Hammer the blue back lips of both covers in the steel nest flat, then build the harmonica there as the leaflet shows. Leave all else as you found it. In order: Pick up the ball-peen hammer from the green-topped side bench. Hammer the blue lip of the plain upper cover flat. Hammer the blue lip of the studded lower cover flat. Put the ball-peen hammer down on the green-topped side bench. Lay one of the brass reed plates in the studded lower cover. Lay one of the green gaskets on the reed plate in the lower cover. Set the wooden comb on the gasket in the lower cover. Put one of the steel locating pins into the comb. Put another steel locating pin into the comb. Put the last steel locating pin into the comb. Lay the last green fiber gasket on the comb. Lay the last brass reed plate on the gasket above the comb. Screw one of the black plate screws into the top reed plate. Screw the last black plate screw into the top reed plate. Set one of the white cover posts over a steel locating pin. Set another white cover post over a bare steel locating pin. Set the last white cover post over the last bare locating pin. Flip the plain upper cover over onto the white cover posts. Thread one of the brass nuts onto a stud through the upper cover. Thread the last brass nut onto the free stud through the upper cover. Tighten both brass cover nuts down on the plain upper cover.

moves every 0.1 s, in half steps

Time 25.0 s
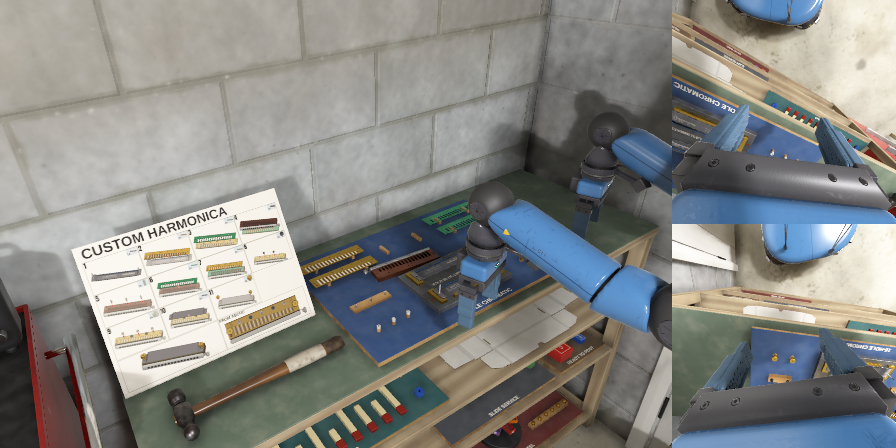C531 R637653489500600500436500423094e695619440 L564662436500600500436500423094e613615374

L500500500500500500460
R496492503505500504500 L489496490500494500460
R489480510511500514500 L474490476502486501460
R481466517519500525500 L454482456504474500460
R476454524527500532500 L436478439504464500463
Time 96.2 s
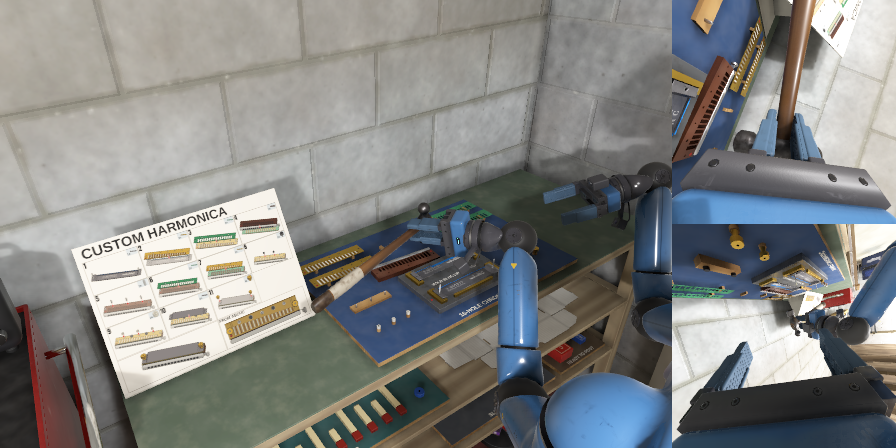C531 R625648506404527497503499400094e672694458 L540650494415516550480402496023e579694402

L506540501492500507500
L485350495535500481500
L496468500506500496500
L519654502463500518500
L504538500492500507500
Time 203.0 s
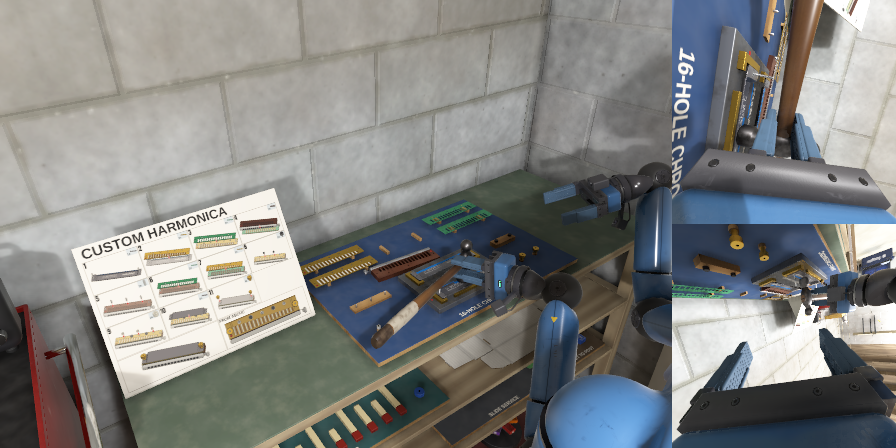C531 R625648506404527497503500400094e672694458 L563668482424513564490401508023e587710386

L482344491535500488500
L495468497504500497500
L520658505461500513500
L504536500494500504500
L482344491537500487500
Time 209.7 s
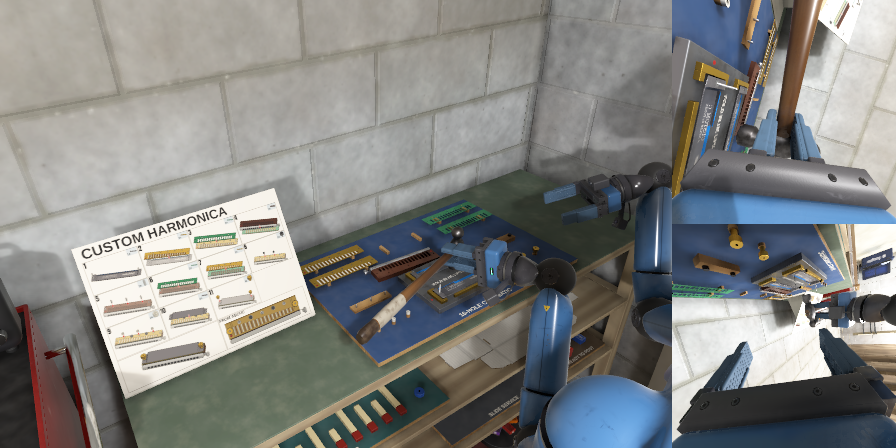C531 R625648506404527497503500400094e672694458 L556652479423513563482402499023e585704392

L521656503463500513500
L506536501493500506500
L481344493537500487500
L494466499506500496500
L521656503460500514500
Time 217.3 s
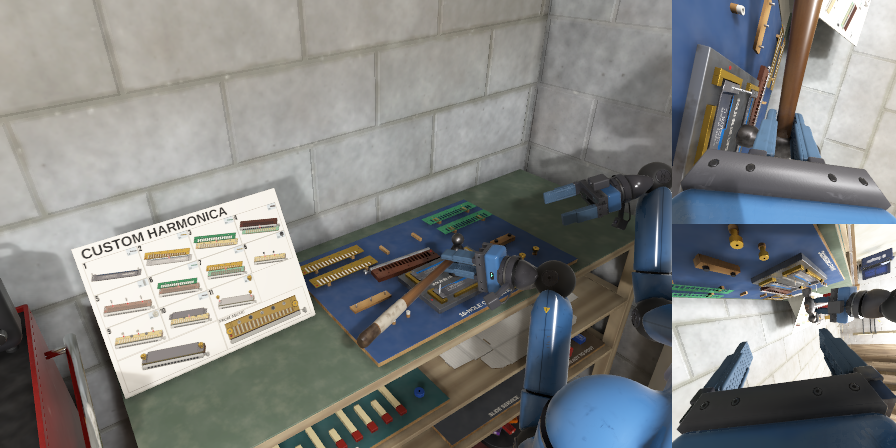C531 R625648506404527497503500400094e672694458 L558668480422518560486402512024e585709387

L482344491535500486500
L494468499504500495500
L520658505460500514500
L504534500493500506500
L482344491537500487500
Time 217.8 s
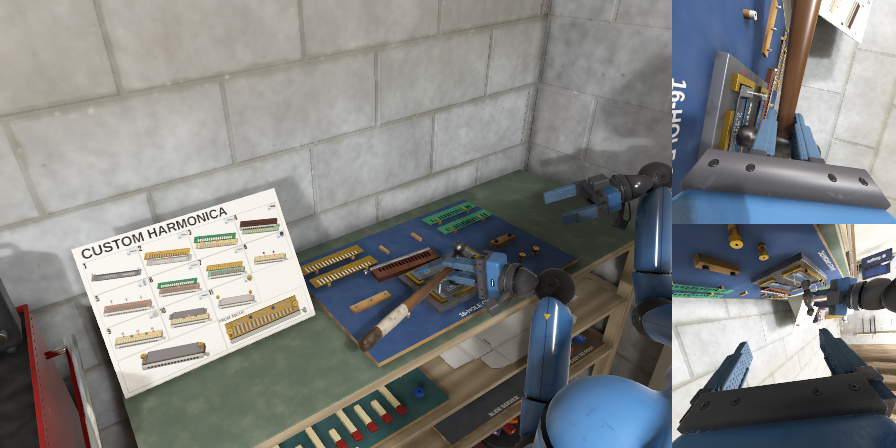C531 R625648506404527497503500400094e672694458 L558668479422518560487402512023e585708388

L494466499506500496500
L520656505461500513500
L504534500493500506500
L482344491537500487500
L494466499506500496500
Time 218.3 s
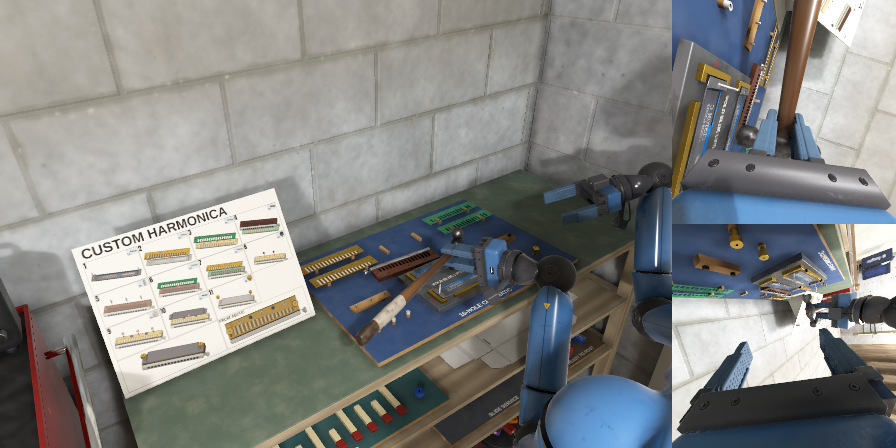C531 R625648506404527497503500400094e672694458 L557658479423516561483402505023e586703393

L521656503462500515500
L506536501493500506500
L482344491537500487500
L494466499506500496500
L520658505461500513500
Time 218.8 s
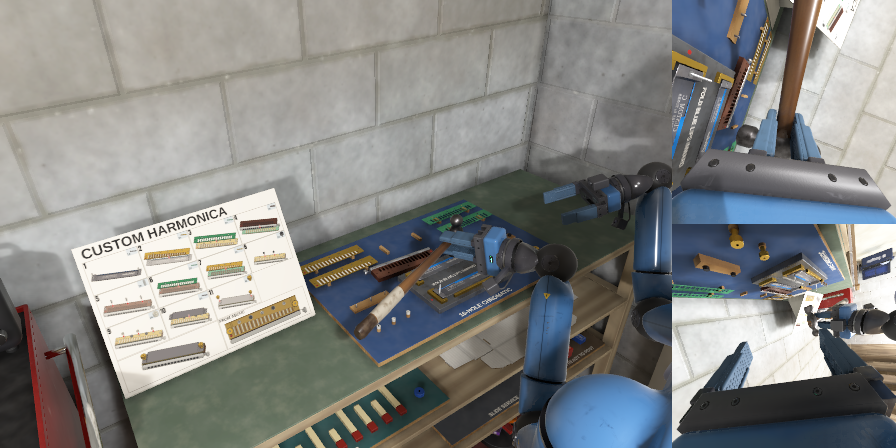C531 R625648506404527497503500400094e672694458 L556655479423517561481402504023e586704392

L504538500493500506500
L482344491537500487500
L494466499506500496500
L520656505462500515500
L504536500492500507500
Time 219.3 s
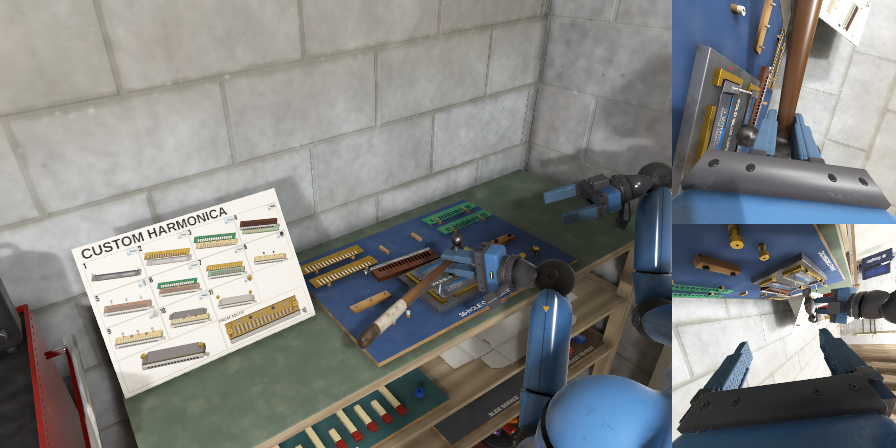C531 R625648506404527497503500400094e672694458 L557662479423519560483402509023e585709387

L482344491537500487500
L495468497506500496500
L521658503461500513500
L504536500493500506500
L482344491537502487500
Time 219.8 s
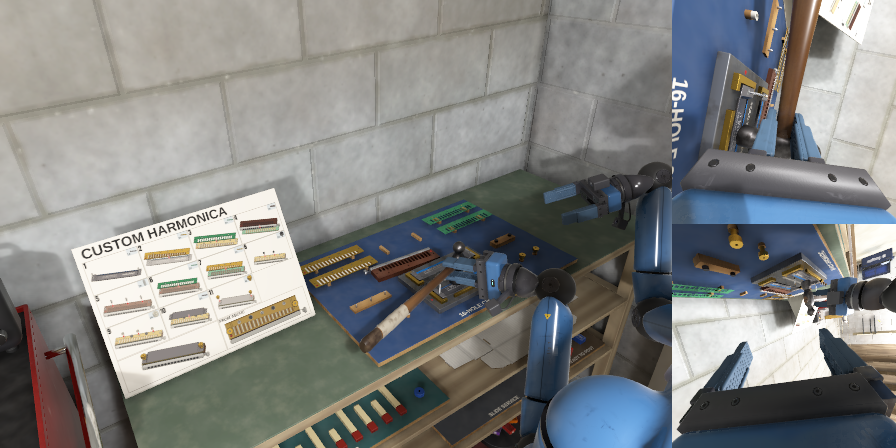C531 R625648506404527497503500400094e672694458 L558664479422518560485402509023e585708388

L494466499506500496500
L520658505460500514500
L506538501493500506500
L478320490543500485500
L476324491540500486500
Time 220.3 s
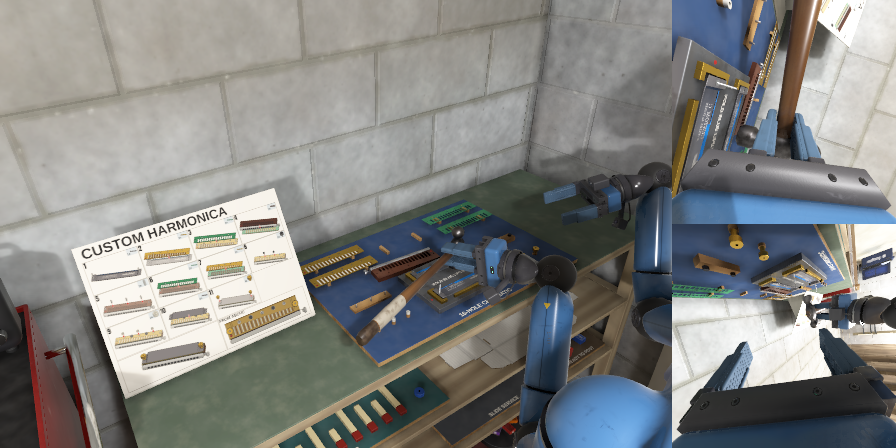C531 R625648506404527497503500400094e672694458 L556650479423515563480402498023e586703393

L492434494515500496500
hold
L501498498
hold
hold
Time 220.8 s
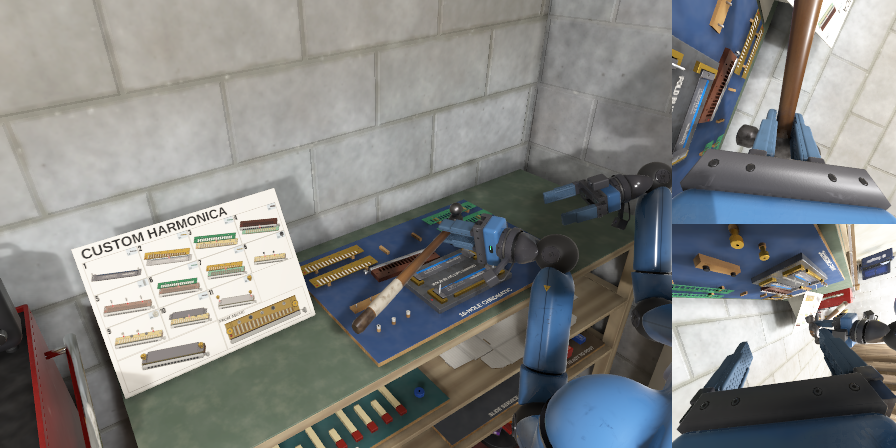C531 R625648506404527497503500400094e672694458 L554642478424512563478403492023e586700396

L501498498500502500500
L504520500494502499500
L516636508466500511500
L526716510447500519500
L504542500491500505500
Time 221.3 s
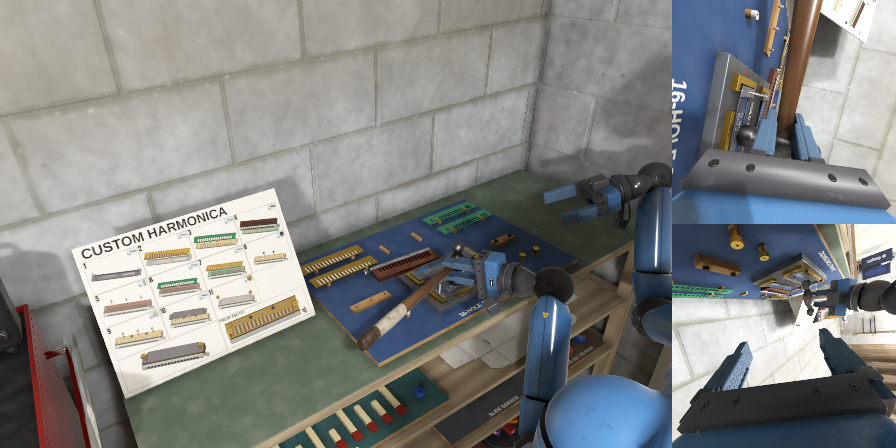C531 R625648506404527497503500400094e672694458 L558668479423519560486402512023e585709387

L483344490537502487500
L495468497504500495500
L520658505461500513500
L504536502495500506500
L482344491537500487500
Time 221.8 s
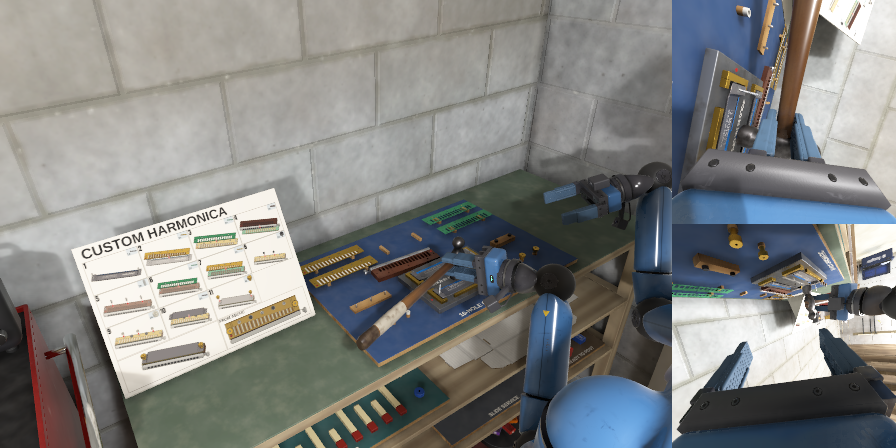C531 R625648506404527497503500400094e672694458 L557658479424517562482402505023e585708388

L494466499506500496500
L520656505462500515500
L506536501493500506500
L484344492535500486500
L494466499506500496500
